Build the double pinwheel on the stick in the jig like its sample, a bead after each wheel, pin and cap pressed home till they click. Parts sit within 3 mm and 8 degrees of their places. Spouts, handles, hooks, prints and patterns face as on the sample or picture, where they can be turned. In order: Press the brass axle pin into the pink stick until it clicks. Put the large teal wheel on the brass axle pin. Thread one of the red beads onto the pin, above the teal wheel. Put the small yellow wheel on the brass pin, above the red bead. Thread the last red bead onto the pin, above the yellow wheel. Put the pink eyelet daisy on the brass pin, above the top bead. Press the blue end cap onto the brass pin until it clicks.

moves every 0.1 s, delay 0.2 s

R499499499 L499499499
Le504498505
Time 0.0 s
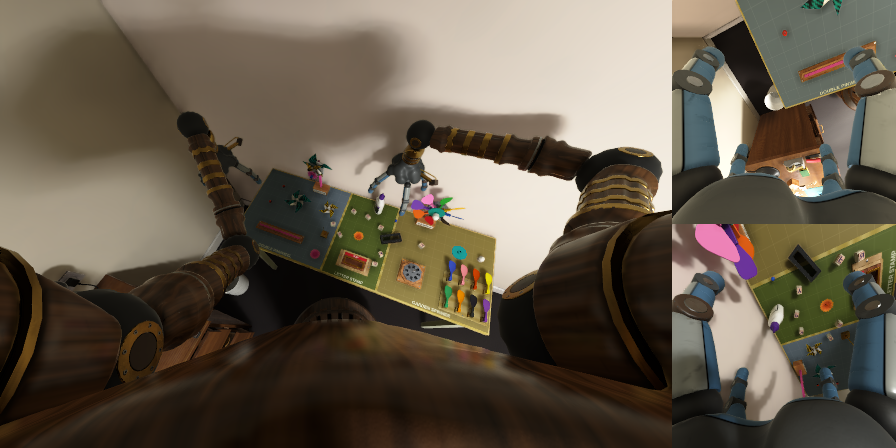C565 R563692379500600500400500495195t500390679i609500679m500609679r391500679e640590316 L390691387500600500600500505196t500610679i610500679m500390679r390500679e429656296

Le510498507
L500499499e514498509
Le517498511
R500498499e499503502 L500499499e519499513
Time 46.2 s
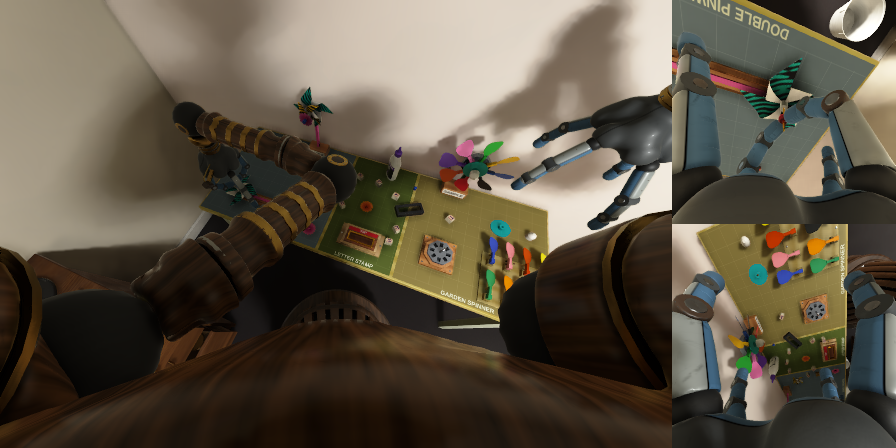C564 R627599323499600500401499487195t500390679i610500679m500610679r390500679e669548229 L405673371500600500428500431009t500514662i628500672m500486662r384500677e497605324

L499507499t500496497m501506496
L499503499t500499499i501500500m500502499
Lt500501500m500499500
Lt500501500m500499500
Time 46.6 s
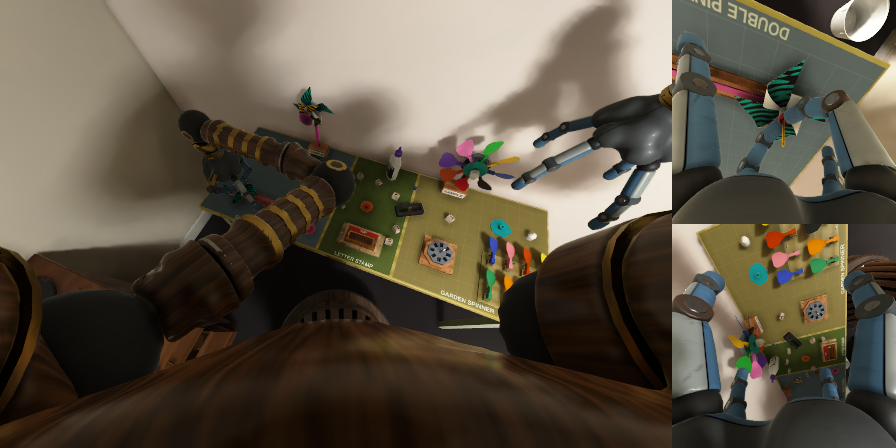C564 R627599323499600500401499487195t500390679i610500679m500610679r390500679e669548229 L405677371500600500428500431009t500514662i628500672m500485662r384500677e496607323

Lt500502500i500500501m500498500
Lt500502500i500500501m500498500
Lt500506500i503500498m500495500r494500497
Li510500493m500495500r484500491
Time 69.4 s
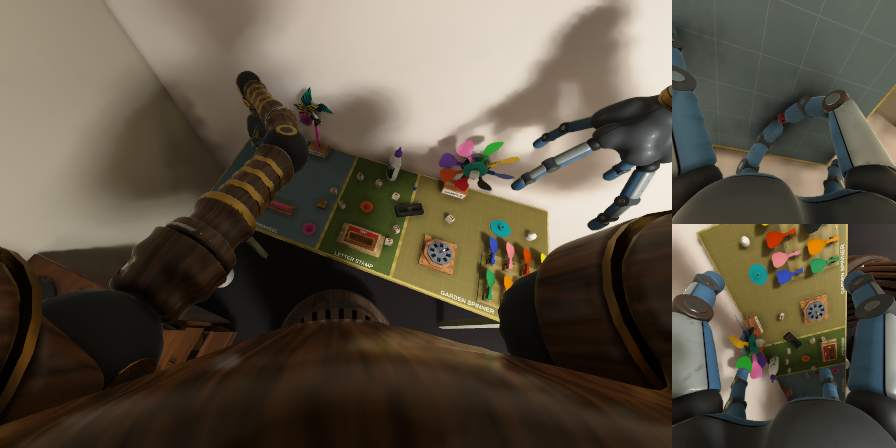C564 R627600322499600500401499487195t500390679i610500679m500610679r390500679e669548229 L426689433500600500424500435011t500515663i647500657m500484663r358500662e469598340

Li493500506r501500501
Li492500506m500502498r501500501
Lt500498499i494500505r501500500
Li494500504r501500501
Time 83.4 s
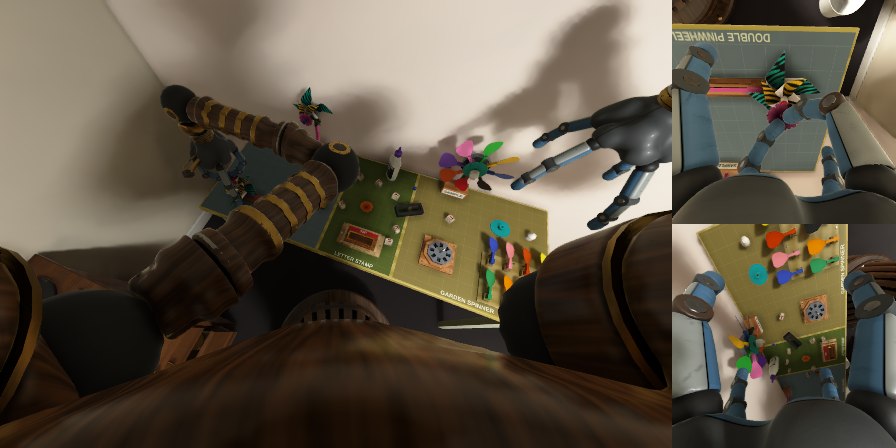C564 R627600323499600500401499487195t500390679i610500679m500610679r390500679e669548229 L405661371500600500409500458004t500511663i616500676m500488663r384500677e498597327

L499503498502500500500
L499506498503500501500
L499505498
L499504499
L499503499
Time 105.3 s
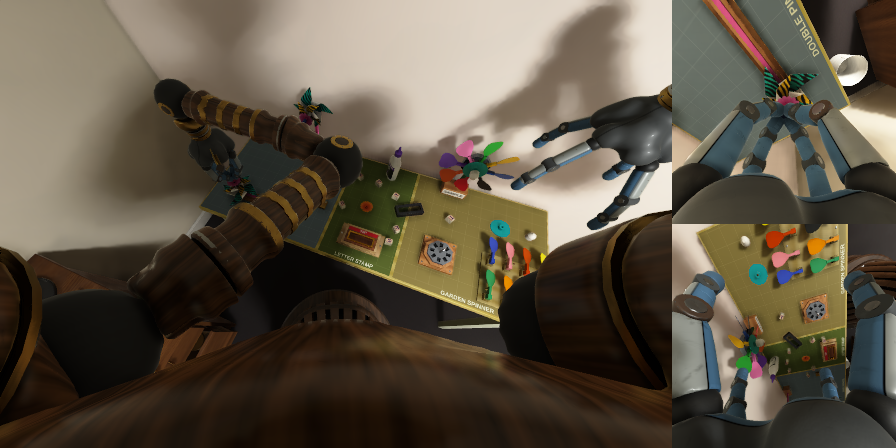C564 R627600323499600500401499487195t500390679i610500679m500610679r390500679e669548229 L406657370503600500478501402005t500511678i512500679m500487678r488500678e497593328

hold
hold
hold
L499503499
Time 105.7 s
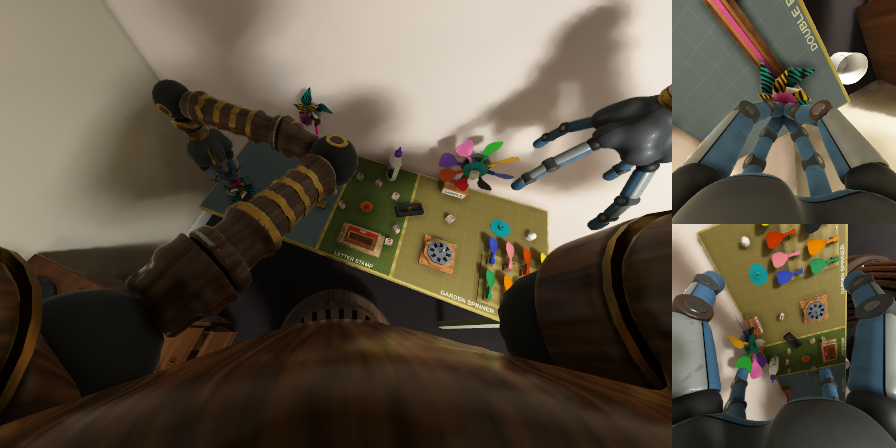C564 R627600323499600500401499487195t500390679i610500679m500610679r390500679e669548229 L405657371503600500478501402005t500511678i512500679m500487678r488500678e497594329

L499506499
L500506499
L500504499
L499503499
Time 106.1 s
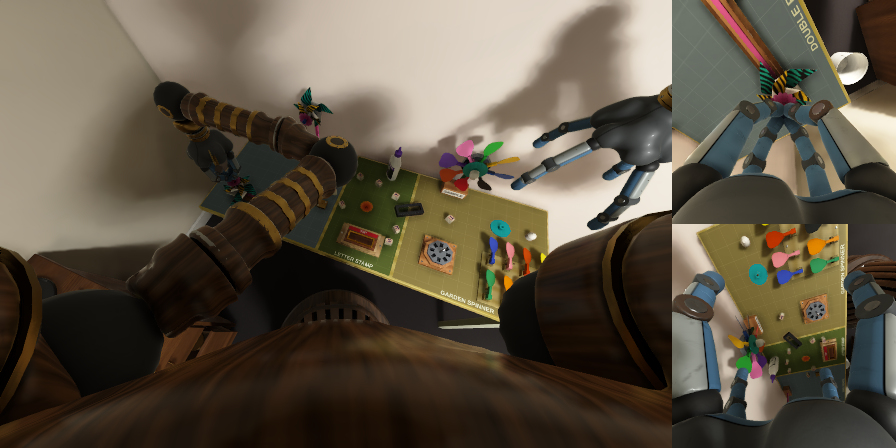C564 R627600323499600500401499487195t500390679i610500679m500610679r390500679e669548229 L404659371503600500478501402005t500511678i512500679m500487678r488500678e497594328

L499502499
L499501499
hold
hold
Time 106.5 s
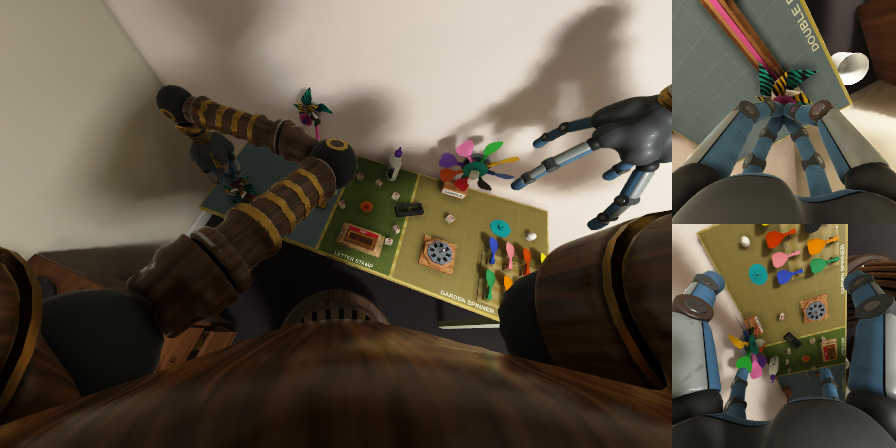C564 R627600323499600500401499487195t500390679i610500679m500610679r390500679e669548229 L405661371503600501478501402005t500511678i512500679m500487678r488500678e497595328

hold
hold
L499503499t500483490i473501482m501527482r527498482
L499507499t500479487i468501477m501532477r532498477
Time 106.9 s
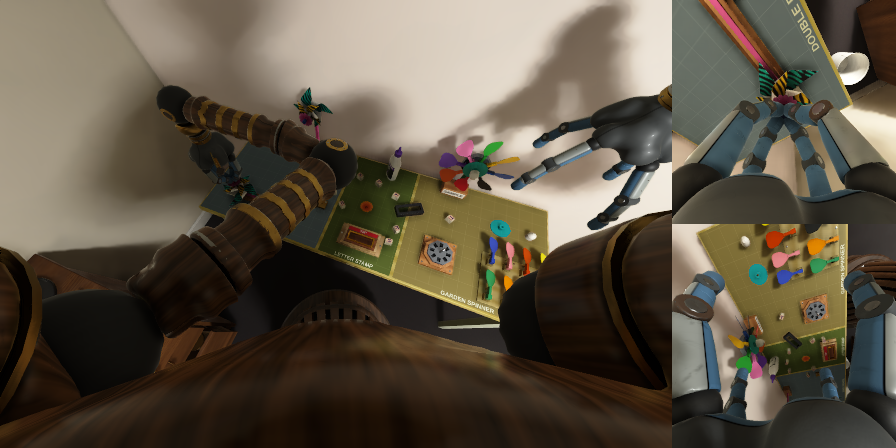C564 R627600323499600500401499487195t500390679i610500679m500610679r390500679e669548229 L405661371503600501478501402005t500511678i512500679m500487678r488500678e497596328

L499510499t500479486i467501476m501533476r533499476
L499513499m500533476
L499516499500500500500t500478485i467500476r532500476
L499519499
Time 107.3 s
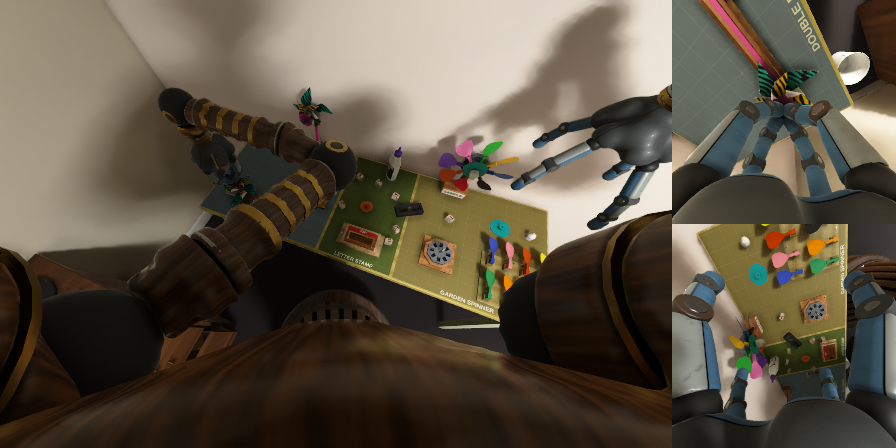C564 R627600323499600500401499487195t500390679i610500679m500610679r390500679e669548230 L404662371502600501478502402005t500511678i512500678m501487678r488500678e496597328

L499519499
L499518499
hold
hold
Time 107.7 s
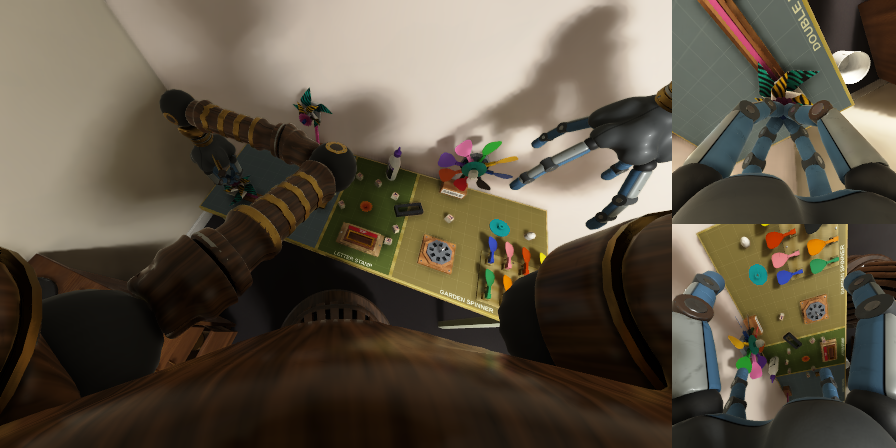C564 R626600324499600500401499487195t500390679i610500679m500610679r390500679e668548231 L404663372502600502478502402005t500511678i512500678m501487678r488500678e496598329

hold
hold
L499513499e502502498
L499507499e503499499
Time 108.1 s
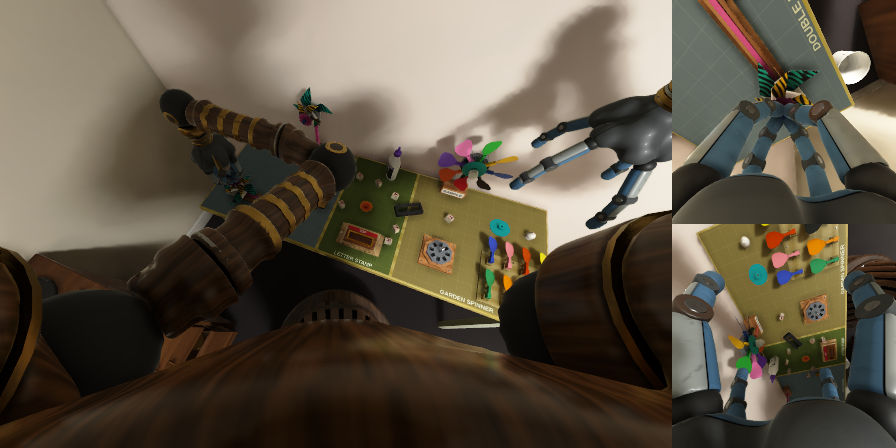C564 R626600324499600500401499487195t500390679i610500679m500610679r390500679e668548231 L404663372502600502478502402005t500511678i512500678m501487678r488500678e496597329

L499504499
L499500498
L499498498
L499496498
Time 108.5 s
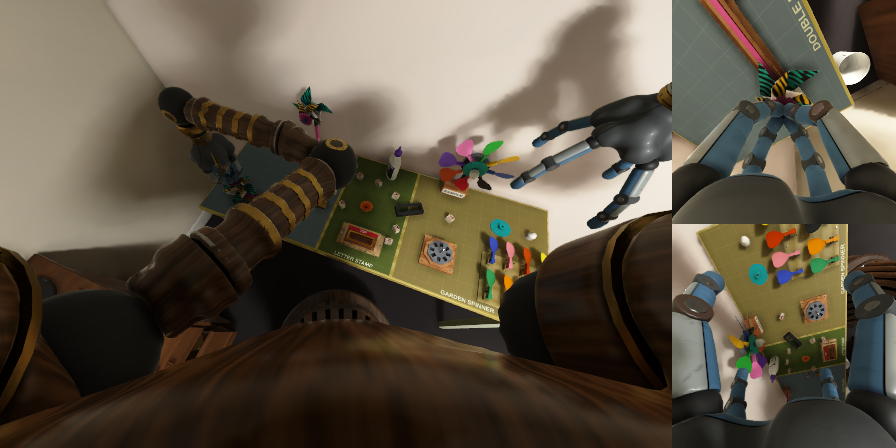C564 R626599323499600500401499487195t500390679i610500679m500610679r390500679e669548230 L404661371503600501478501402005t500511678i512500678m501487678r488500678e497596328

hold
L500498499
hold
hold
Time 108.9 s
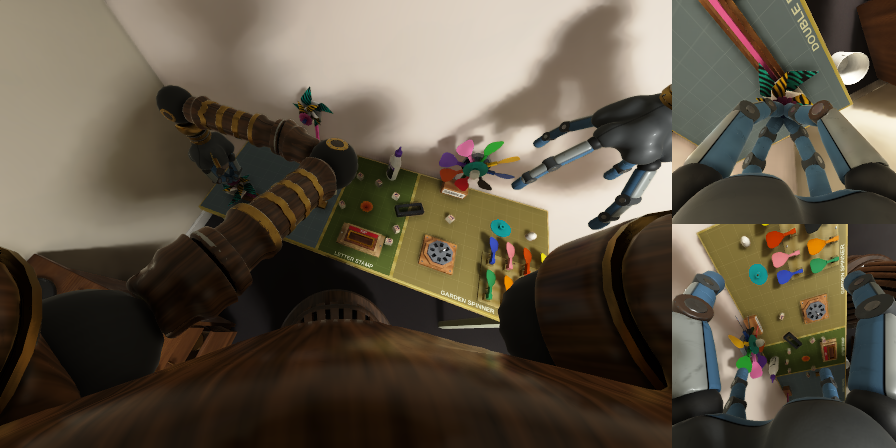C564 R627599323499600500401499487195t500390679i610500679m500610679r390500679e669548229 L405661371502600501478501402005t500511678i512500678m501487678r488500678e497595328

hold
L499502499
L499504499t500483489i474500483m500526483r525500483
L499503499t500494497i491500495m500509495r509500495
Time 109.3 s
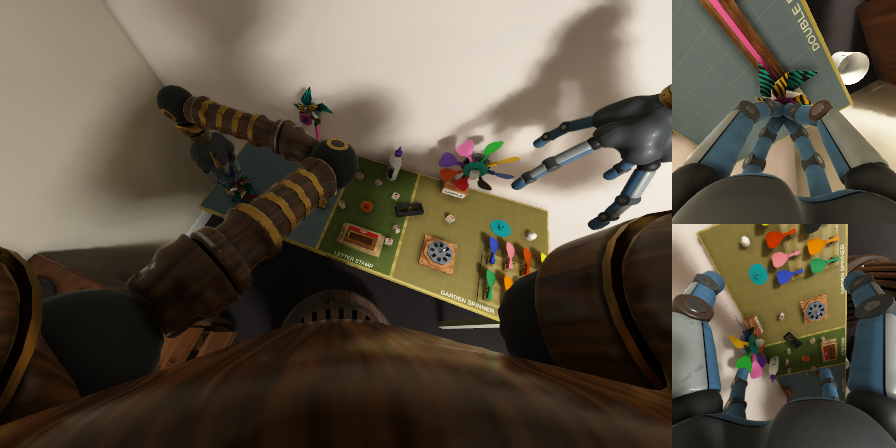C564 R627599323499600500401499487195t500390679i610500679m500610679r390500679e669548229 L405661371502600501478501402005t500511678i512500678m501487678r488500678e497596328

Lt500501500i501500500m500499500r499500500
Lt500501500
Lt500501499i501500499m500499499r499500499
Lt500502499i502500499m500498499r499500499
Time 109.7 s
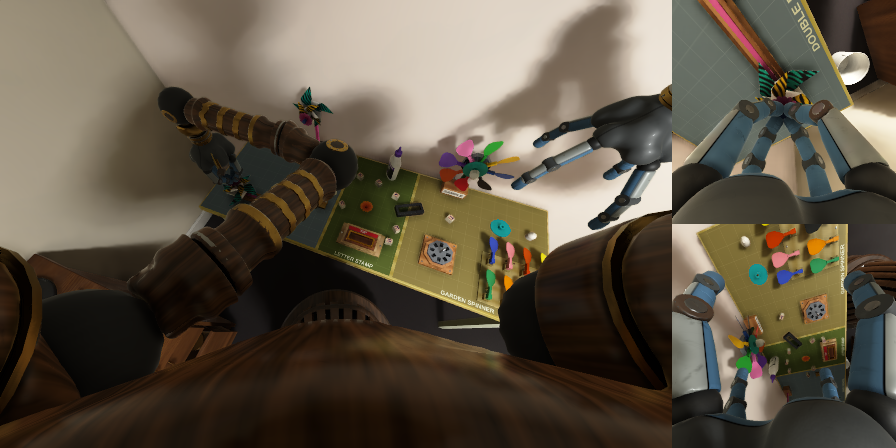C564 R627599323499600500401499487195t500390679i610500679m500610679r390500679e669548229 L405661371502600501478501402008t500513679i514500679m501485679r486500679e497596328

Lt500506500i506500500m500495500r495500500
Lt500508500i507500500m500493500r492500500
Lt500505501m500496501r494500501
Li502500501
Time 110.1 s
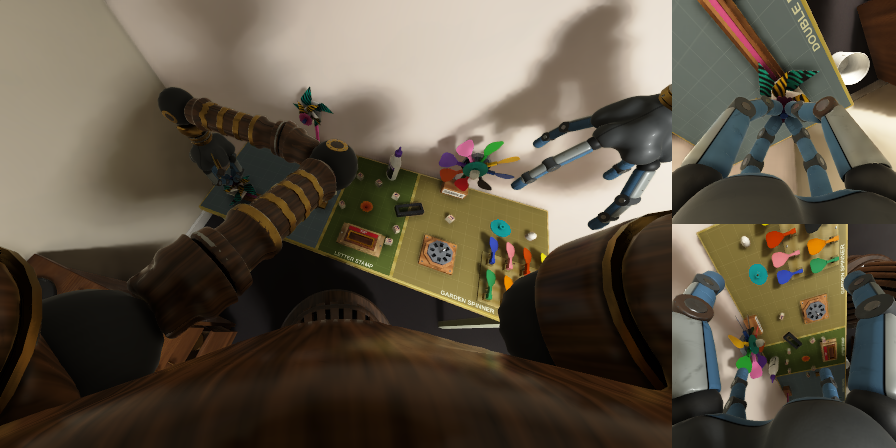C564 R627599323499600500401499487195t500390679i610500679m500610679r390500679e669548229 L405662371502600501478501402019t500519678i519500678m501480678r482500678e497596328

hold
hold
Lm499500500
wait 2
L499495499
L499488498t500503500i502500500m500498500r498500500
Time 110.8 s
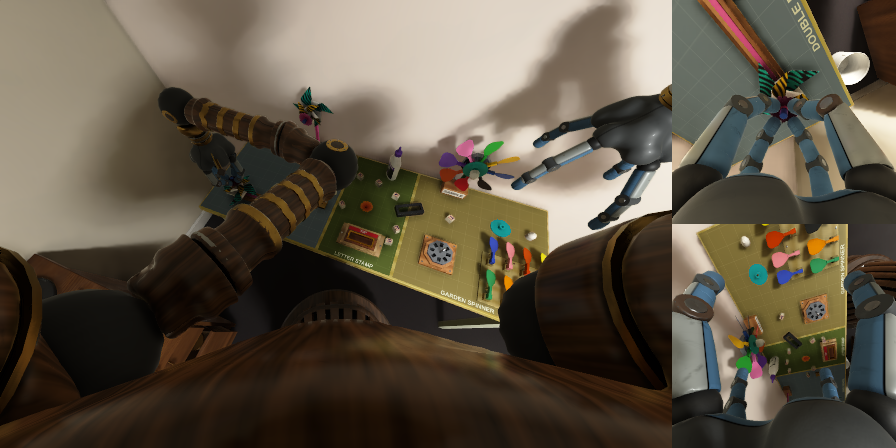C564 R627599323499600500401499487195t500390679i610500679m500610679r390500679e669548229 L405662371502600501478501402023t500521679i521500679m500479679r479500679e497596328

L497479495t500508500i508500500m500492500r492500500
L495471492500500501500t500513500i513500500m500487500r487500500e501487504
L494469490t500516500i517500500m500483500r483500500e502485504
L496470490499500501500t500516500i517500500m500483500r483500500e502486503
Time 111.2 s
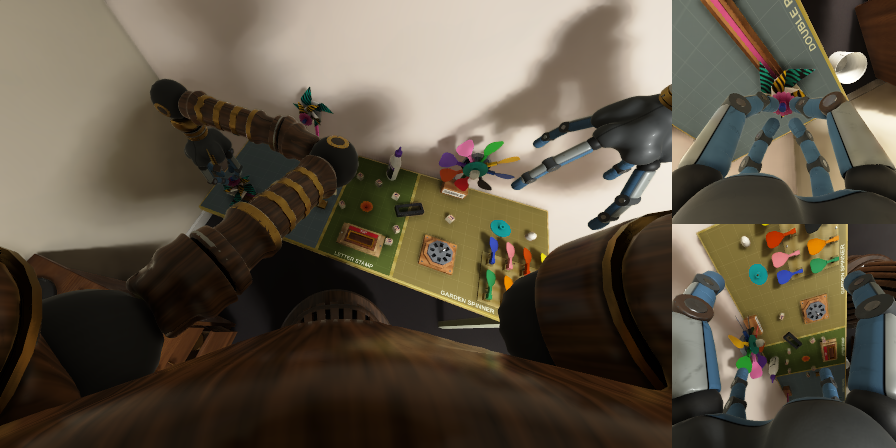C564 R627599323499600500401499487195t500390679i610500679m500610679r390500679e669548229 L404655369502600501478501402033t500527679i526500679m500474679r474500679e497594328

L497481490e503488502
L498492493e504489501
Le502493501
hold
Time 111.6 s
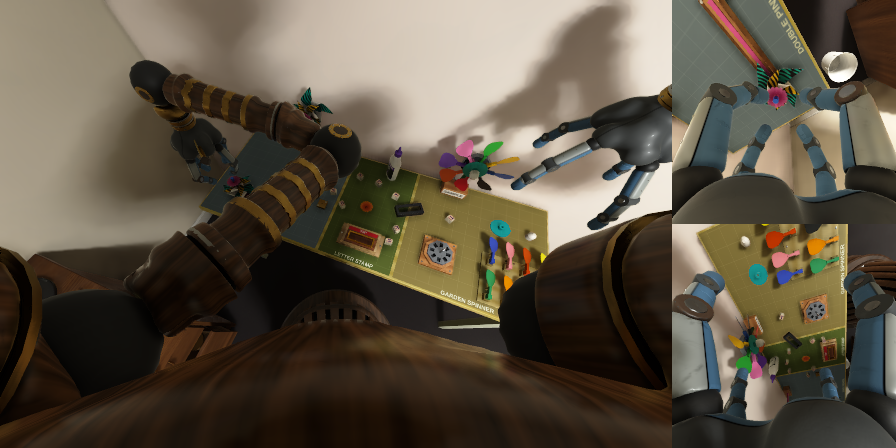C564 R627600323499600500401499487195t500390679i610500679m500610679r390500679e669548229 L403644365501600500478501402069t500545679i544500679m500456679r456500679e498587330

L499500499
hold
hold
hold
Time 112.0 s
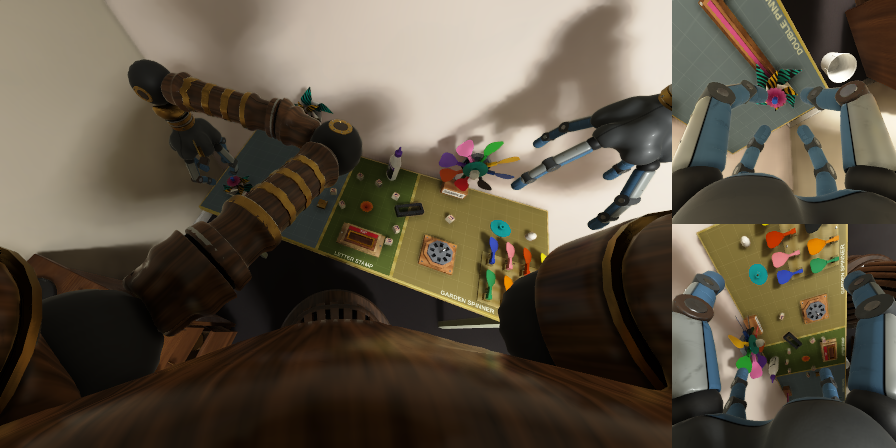C564 R627600323499600500401499487195t500390679i610500679m500610679r390500679e669548229 L402644365501600500478500402070t500545679i545500679m500455679r455500679e499586330

hold
hold
hold
hold
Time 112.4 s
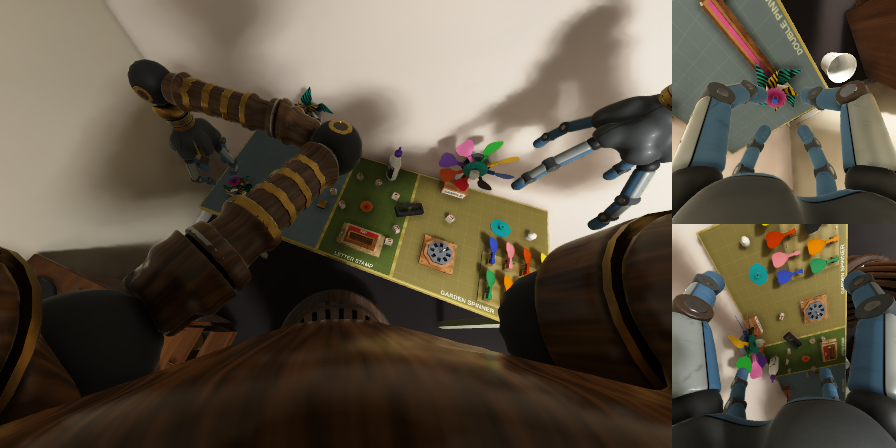C564 R627600323499600500401499487195t500390679i610500679m500610679r390500679e669548229 L402644365501600500478500402070t500545679i545500679m500455679r455500679e499586330

hold
hold
hold
hold
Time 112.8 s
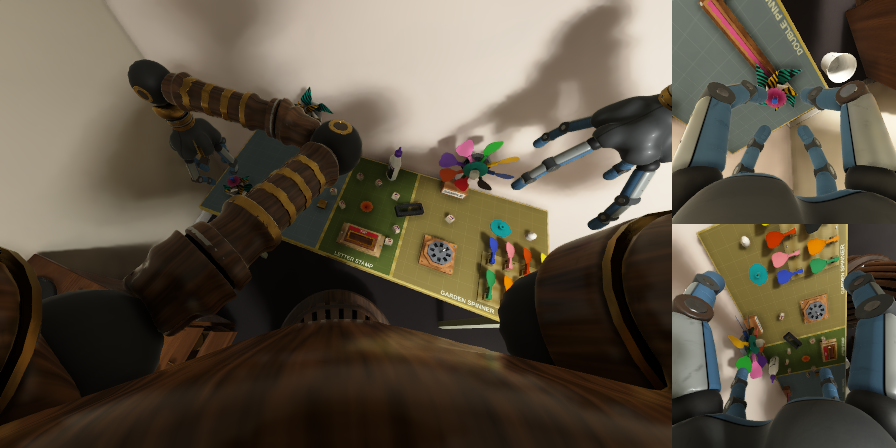C564 R627600323499600500401499487195t500390679i610500679m500610679r390500679e669548229 L402644365501600500478500402070t500545679i545500679m500455679r455500679e499586330

done
